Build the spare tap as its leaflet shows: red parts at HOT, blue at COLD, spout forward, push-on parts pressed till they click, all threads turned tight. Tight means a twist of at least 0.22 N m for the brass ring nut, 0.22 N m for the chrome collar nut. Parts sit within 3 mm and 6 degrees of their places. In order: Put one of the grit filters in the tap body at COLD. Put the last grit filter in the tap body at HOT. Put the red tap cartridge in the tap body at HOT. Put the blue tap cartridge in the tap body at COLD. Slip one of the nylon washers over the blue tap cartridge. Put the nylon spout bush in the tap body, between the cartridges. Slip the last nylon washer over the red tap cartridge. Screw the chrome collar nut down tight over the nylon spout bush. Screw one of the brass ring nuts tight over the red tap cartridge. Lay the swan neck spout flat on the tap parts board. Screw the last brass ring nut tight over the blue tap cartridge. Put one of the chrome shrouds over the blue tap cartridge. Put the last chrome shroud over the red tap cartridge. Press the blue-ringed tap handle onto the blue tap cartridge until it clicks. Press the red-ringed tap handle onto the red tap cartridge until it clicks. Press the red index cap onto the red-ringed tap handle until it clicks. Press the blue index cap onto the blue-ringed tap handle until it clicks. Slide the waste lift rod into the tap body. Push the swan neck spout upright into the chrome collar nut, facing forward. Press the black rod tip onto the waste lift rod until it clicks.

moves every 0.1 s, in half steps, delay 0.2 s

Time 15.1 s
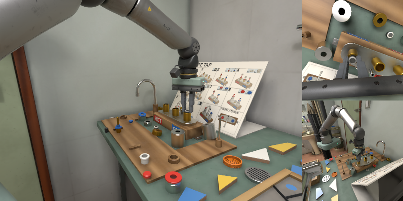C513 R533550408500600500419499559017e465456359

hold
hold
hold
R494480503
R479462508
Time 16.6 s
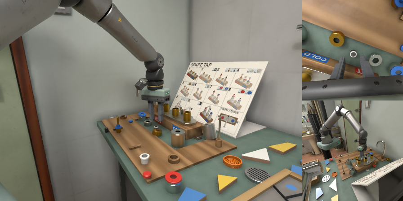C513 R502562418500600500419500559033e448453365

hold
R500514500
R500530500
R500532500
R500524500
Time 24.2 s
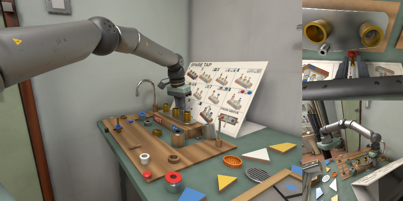C513 R533561444514598510442500581007e466483373

R500498500
R500488500
R500476500
R500474500
R500478500
hold
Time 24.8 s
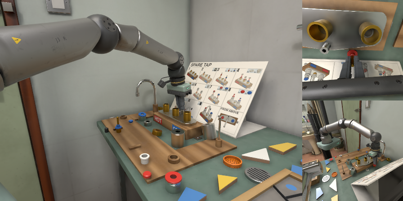C513 R533559444514598510441500581006e466482373

R500496500
hold
hold
R500474500
R500444500
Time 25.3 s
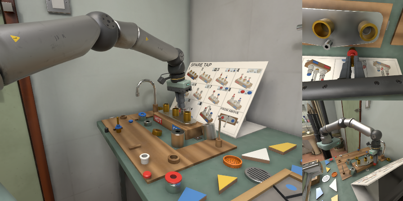C513 R533556444514598510442500581006e465480372

R498416499
R496400500e495472493
R492392498
R488392497
R481394496
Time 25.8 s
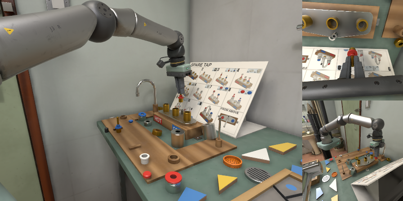C513 R533536444514598511442500581006e465475370

R471402495
R451438492
R434486489
R442542492498500499500
R465586493
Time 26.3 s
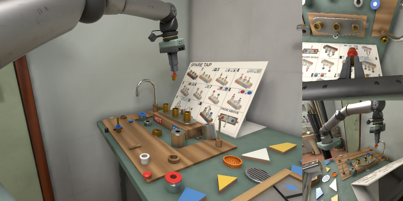C513 R521513442514598511442499581006e456459366

R483602497
R489590498
R497566498
R498542499e497514512
R500520500e495510509
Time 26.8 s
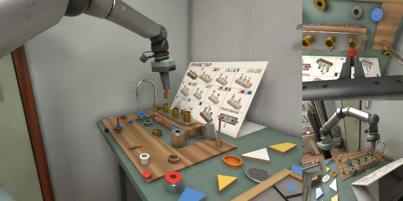C513 R516536441514598510442500581006e449459369

R499506502500500500500
hold
R500498500
hold
R500504500
R498512499
R498516499
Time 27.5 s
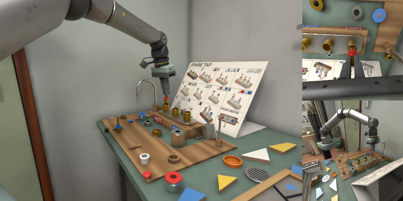C513 R516539441514598510442500581006e449460370

R500514500
R501514498
R501514498
R500512500
R500510500
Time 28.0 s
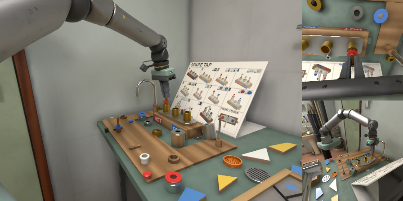C513 R515543441514599510442500581006e449462370

R500506500
hold
hold
R500502500500500500510
hold
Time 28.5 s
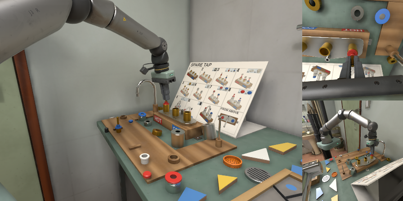C513 R515545441514599510442500581006e449462371

hold
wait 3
R500480500
R497462498
R479450488
R459452476499498502500
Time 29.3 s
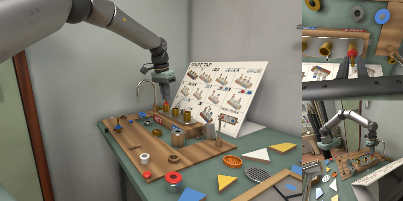C513 R515543441514599510442500581016e449462370

R437468461497494505500
R422492452494490506505
R412504449494488506500
R412508449493488508500
R415514448493490508500
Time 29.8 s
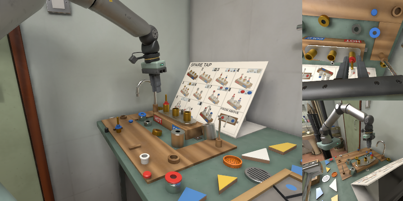C513 R502534433511599509438500579021e439448363

R414518450493490508500e460466470
R414522450493488508500e461472472
R420528451492488507500
R428534456493490505500
R440540465494494506500
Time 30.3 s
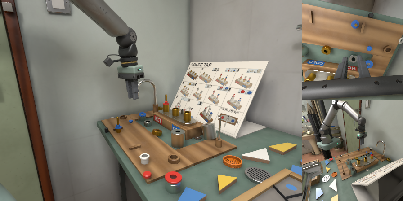C513 R478538419504600504430500571021e428436353

R464536479
R487528490
R495514497
R500504500
hold
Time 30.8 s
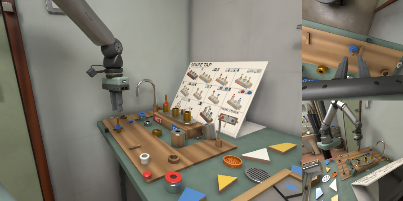C513 R465548411500600500426500568021e424434351

hold
R500516500500498500500
R500534500
R500542500
R500542500
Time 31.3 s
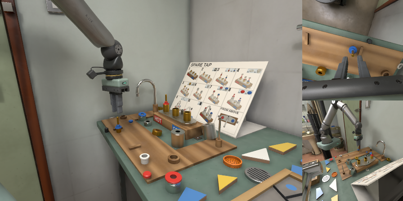C513 R465550411500600500426500567021e424435352

R500534500
R500522500
R500508500
R500502500
R500500500500500500479
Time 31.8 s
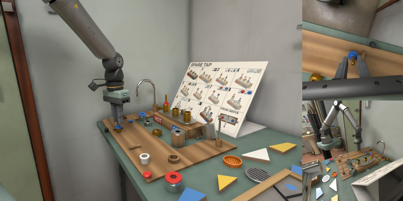C513 R465559411500600500426500567021e426439357

hold
hold
hold
R500498500
R500488500
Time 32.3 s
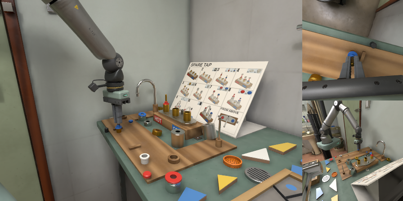C513 R465560411500600500426500567006e426439357

R500476500
R500474500
R500478500
R500488500
hold
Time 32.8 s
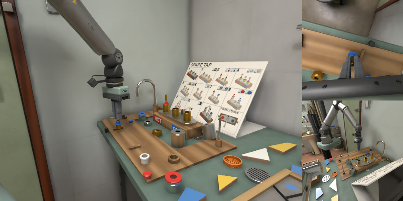C513 R465555411500600500426500567006e425437355

hold
R511480502
R525462501
R552454498
R576456496
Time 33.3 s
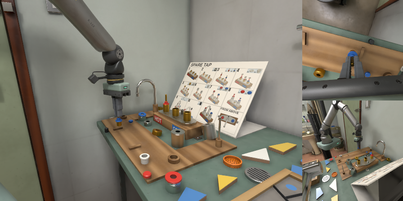C513 R466551411500600500426500567006e425436354

R593462496
R595470495e539510509
R598476495
R597480496
R600482496
